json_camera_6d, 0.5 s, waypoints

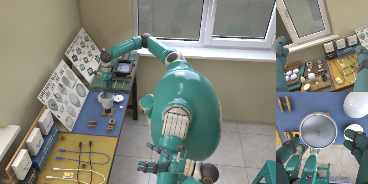R -195 -10 1762, -3 84 53, 15 -53 84, 85, tips 0 -52 146, 12 50 147, -12 51 147. L 30 235 1035, -96 -25 16, 23 -32 92, 126, tips 0 75 145, 12 -74 147, -12 -74 147. Base. Camera 1244, -2 -79 -62
{"right": {"position": [-0.195, -0.010, 1.762], "rotation": [-0.989, -0.106, 0.108, 0.148, -0.525, 0.838], "gripper": 0.085, "thumb": [0.000, -0.052, 0.146], "index": [0.012, 0.050, 0.147], "middle": [-0.012, 0.051, 0.147]}, "left": {"position": [0.030, 0.235, 1.035], "rotation": [0.177, -0.917, -0.358, 0.231, -0.315, 0.921], "gripper": 0.126, "thumb": [0.000, 0.075, 0.145], "index": [0.012, -0.074, 0.147], "middle": [-0.012, -0.074, 0.147]}, "base": [0.000, 0.000, 0.000]}

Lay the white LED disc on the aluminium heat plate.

{"right": {"position": [-0.144, -0.054, 1.843], "rotation": [-0.947, -0.312, -0.076, 0.156, -0.655, 0.739], "gripper": 0.086, "thumb": [0.000, -0.051, 0.146], "index": [0.012, 0.051, 0.147], "middle": [-0.012, 0.051, 0.147]}, "left": {"position": [0.030, 0.235, 1.035], "rotation": [0.177, -0.917, -0.358, 0.231, -0.315, 0.921], "gripper": 0.126, "thumb": [0.000, 0.075, 0.145], "index": [0.012, -0.074, 0.147], "middle": [-0.012, -0.074, 0.147]}, "base": [0.000, 0.000, 0.000]}
